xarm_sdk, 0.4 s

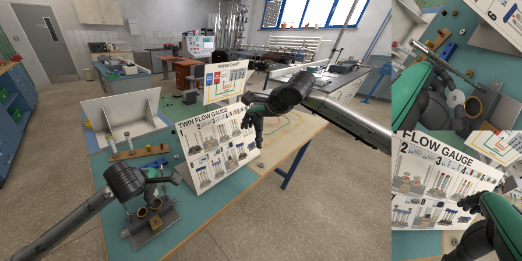R 518 -268 246, 0 0 -100, 100 0 0, 96, tips 15 -12 123, 21 106 124, 4 106 125, -13 107 122, -28 104 102. L 433 79 96, -1 -1 -100, -100 4 1, 15, tips 17 -25 107, 17 -67 108, 6 -45 63, -10 -42 56, -22 -41 51. Base. Head -8 29. Camera 120 -13 539, 83 -12 -54, -14 -99 1
right.set_servo_cartesian([517.5, -267.7, 245.8, -179.9, 0.0, 90.0])
right.set_gripper_position(850)
right.move_thumb(14.9, -12.0, 123.1)
right.move_index(21.1, 105.6, 124.2)
right.move_middle(3.9, 106.3, 125.3)
right.move_ring(-12.6, 106.7, 121.6)
right.move_little(-28.2, 104.4, 102.2)
left.set_servo_cartesian([433.0, 79.0, 95.8, 179.4, -0.3, -92.5])
left.set_gripper_position(136)
left.move_thumb(17.3, -25.4, 106.7)
left.move_index(17.2, -66.7, 107.9)
left.move_middle(6.2, -44.7, 63.2)
left.move_ring(-10.2, -41.9, 56.1)
left.move_little(-21.5, -40.9, 51.2)
base.move(0.0, 0.0, 0.0)
head.move(-8.1, 29.1)

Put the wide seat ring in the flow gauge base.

right.set_servo_cartesian([517.6, -267.3, 245.6, -179.9, 0.0, 90.0])
left.set_servo_cartesian([422.7, 76.5, 72.5, 179.4, 0.1, -91.7])
left.set_gripper_position(4)
left.move_thumb(17.2, -30.6, 104.2)
left.move_index(18.4, -59.4, 105.2)
left.move_middle(6.2, -44.8, 63.2)
left.move_ring(-10.4, -42.1, 55.8)
left.move_little(-21.1, -40.9, 51.2)
